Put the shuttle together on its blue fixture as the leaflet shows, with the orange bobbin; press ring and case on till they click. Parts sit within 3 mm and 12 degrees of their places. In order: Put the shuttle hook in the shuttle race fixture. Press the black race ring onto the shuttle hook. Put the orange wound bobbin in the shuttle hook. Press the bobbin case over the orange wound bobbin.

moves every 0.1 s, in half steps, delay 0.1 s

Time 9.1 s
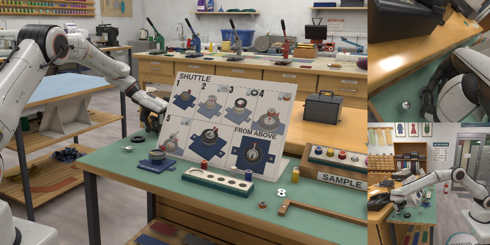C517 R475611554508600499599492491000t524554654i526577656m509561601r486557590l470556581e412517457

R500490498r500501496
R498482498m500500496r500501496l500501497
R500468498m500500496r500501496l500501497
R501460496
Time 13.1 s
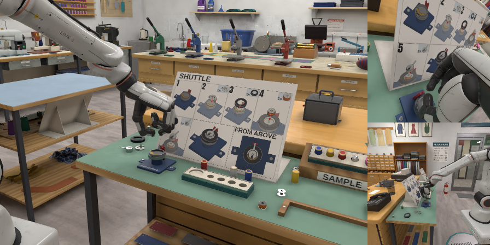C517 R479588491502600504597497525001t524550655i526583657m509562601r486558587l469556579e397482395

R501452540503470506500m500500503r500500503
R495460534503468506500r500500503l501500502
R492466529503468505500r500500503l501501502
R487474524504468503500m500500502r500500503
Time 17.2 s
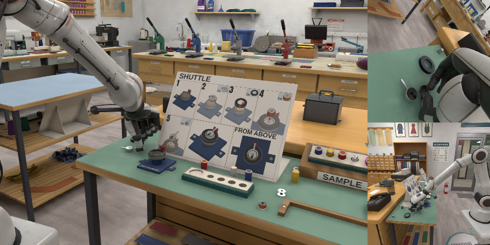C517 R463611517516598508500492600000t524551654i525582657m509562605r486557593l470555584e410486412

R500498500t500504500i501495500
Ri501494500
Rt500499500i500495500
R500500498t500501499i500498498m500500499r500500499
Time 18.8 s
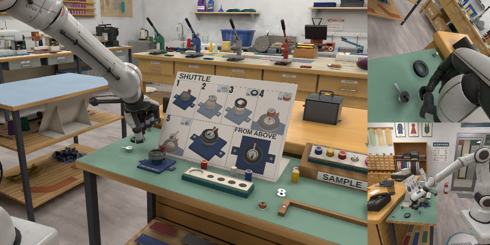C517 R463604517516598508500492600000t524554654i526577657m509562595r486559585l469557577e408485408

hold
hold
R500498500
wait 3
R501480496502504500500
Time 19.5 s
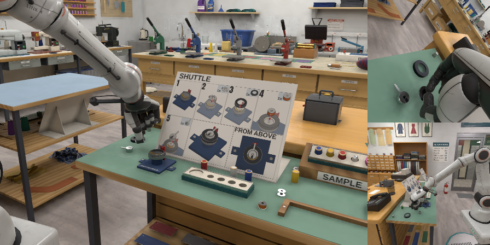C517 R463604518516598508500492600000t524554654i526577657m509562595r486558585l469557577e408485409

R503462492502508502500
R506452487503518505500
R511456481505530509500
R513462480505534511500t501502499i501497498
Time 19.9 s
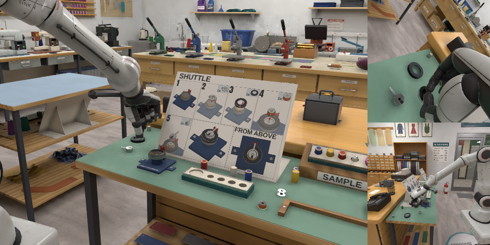C517 R464597516515599509508490599000t524554654i526577657m509562595r486558585l469557577e405484404

R513468482505534511500t501503499i501496498r500501499
R511476481503534510500m500501499l501500499
R511478479500534512500m500501498r500501498l501501498
R513478478500532512500m500501497r500501497
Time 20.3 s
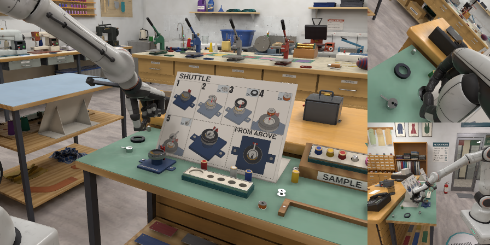C517 R466591512508599510535488593000t524554654i527577657m509562595r486559584l469557577e401483398

R513478478501534510500l500501498
R513478476501534510500
R513480476501534510500
R516482474499536508500
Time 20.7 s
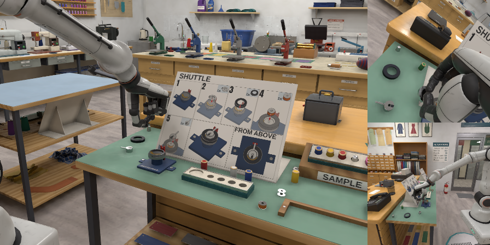C517 R468586508501599510558491581000t524554654i527576657m509563592r486560582l469559574e398482394

R514484472497536506500
R512482471497536504500
R512484469498538502500
R514488470498538502500
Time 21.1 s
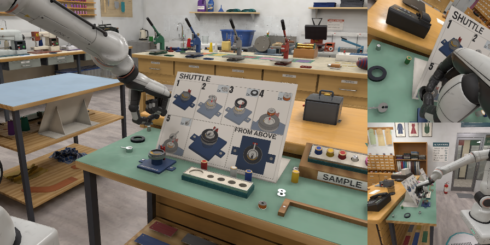C517 R471582502498599511578495562000t524554654i527576657m509563592r486560582l469559574e395482391

R514490470498538502500
R512492469498538502500
R512496469498536502500
R510502469495536503500
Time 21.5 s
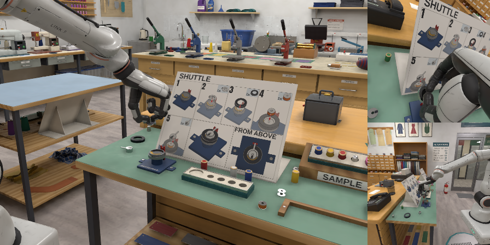C517 R474580495499599511593496537000t524554654i527576657m509563592r486560582l469559574e394482389

R510506469494536503500
R510510473490536499500
R507516477484534496500
R505524480482534496500
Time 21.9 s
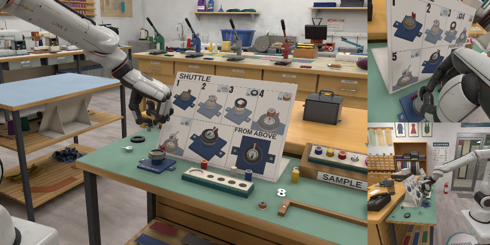C517 R476581489501600508599498510000t524554654i527576657m509563592r486560582l469559574e395482390

R506530485482532496500
R504538488478528495500
R501544492479524493500
R501546496485516494500
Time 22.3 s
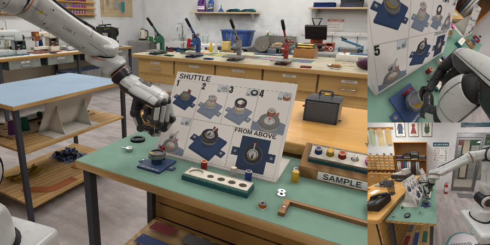C517 R478587484505600495599494487000t524554654i527576657m509563592r486560582l469559574e400483401

R500538498492506497500
R500522498
R498506498i500497499
Rt501502499i500498499m500500501r499500501l501499501
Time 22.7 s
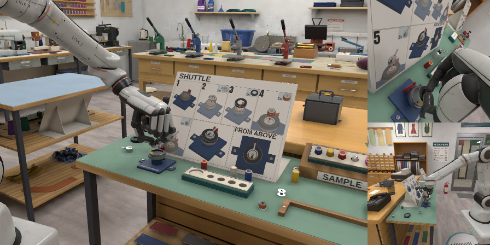C517 R478595484507599488598490480000t524554654i527576657m509563592r486560582l469559574e403485409

Rm500499502r499499502l501499502
R500500498498500502500m500499503r500499503l501499503
R502506498491500507500
R506512499483500510500
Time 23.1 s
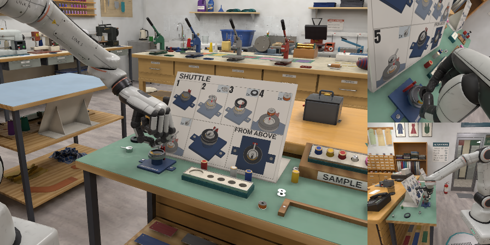C517 R478595483507599487598491480000t525554654i526577657m509562594r486559584l470558576e403485409

R508514501478498511500
R506514501478498511500
R504510499487500506500
R502508498m500500502r500500501
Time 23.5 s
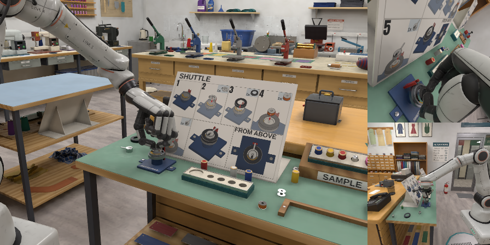C517 R479598483499596473598496482000t525554654i526577657m509562595r486559585l470557577e407488418

R502504502
R503502506
R501500504506500497500
R499502496515500492500
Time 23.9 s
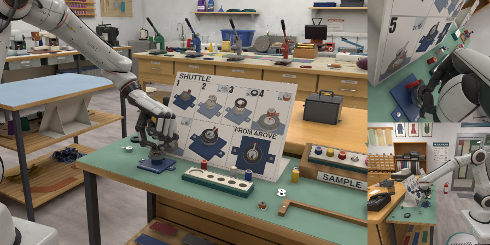C517 R480599484498596471598496482000t525554654i526577657m509562597r486559586l470557577e408489420

R497504492522498489500
R497506492522498489500
R497504495513500492500
hold
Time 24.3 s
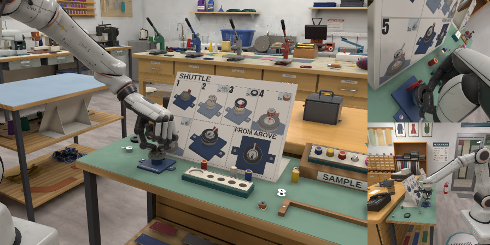C517 R480601483505599484598492482000t525554654i526577657m509562597r486559586l470557577e405486414

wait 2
Rt500501500i500499500
Rt500501500i500499500
Rt500499500i500501500
Rt500498500i500502500
Rt500497500i500503500
Rt500497500i499503500
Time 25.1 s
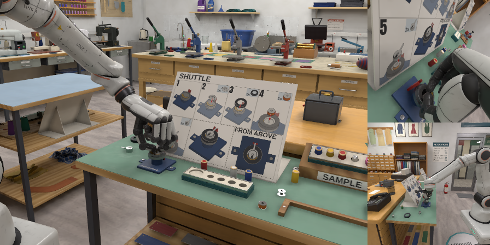C517 R480601484507599486598491481000t524553654i526578657m509562597r486559586l470557577e405486413

Rt500490500i498511499m500500503r500500503l500499502
Rt500483500i498517499r500498504
Rt499476500i497522498m500500503r500498505l500500504
Rt498473509i497517506m499500503r500499504l500500502
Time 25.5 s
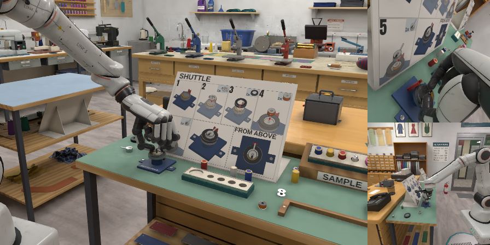C517 R480601483507599486598491481010t524545653i525590656m509562599r486558588l469556579e405486413

Rt500471517i498507509m499500505r500500503l500500502
Rt497494511i499501508r500500502l500500502
R500498498t497507502i500502506m500500503
Rt498510499r500500501l501500502
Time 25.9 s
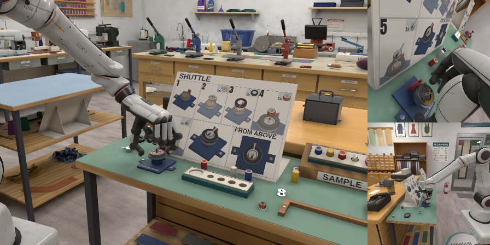C517 R480601483507599486598491481049t523513668i522605665m508562604r486557593l469556582e405486413

Rt499506499l501499501
Rt501502500l501499501
hold
hold
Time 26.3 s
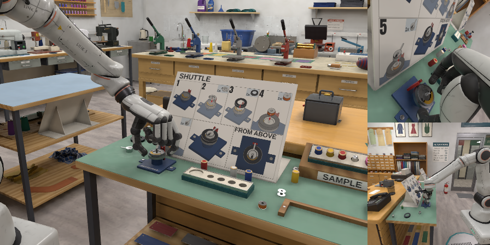C517 R480601483507599486598491481038t521526667i522608668m509562605r486557594l470556584e405486413

R500496498
R500492498
R498482498
R498468498502500500500
R490454503508498499500
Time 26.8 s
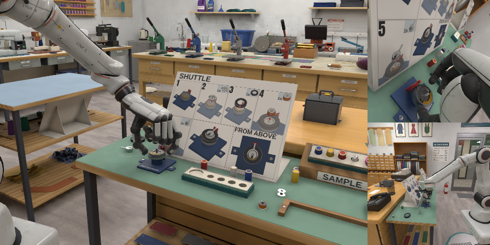C517 R480599483507599486598491481038t522526667i522608668m509562605r486557594l470556584e404486412

R474446511517496496500
R459450523523490495500
R453464534527482494500
R452478544523476495500
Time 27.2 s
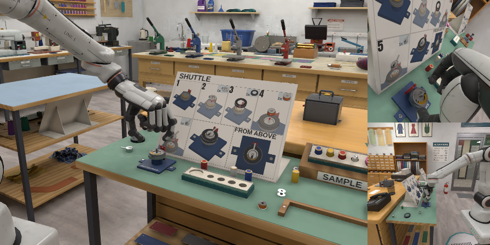C517 R475589487510599497598490484038t522526667i522608668m509562605r486557594l470556584e399483402

R452486558514470498500
R454492570506468499500
R456496583502466498500
R462502586500466498500
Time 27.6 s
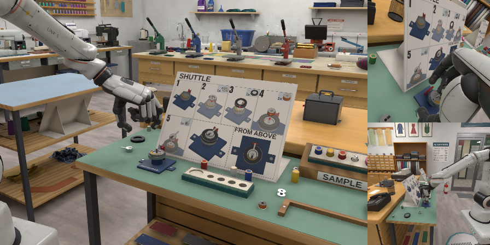C517 R465585500512599511599487504038t522526667i522608668m509562605r486557594l470556584e396482397

R468508586500466498500
R475514583498468500500
R481518580494470503500
R490526573488476511500
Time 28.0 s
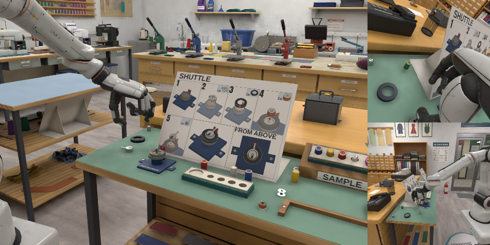C517 R457587519511599511595486528038t522526667i522608668m509562605r486557594l470556584e398484406

R496532558484484516500
R501534538486490516500
R501536520490494511500
R501526506497498506500
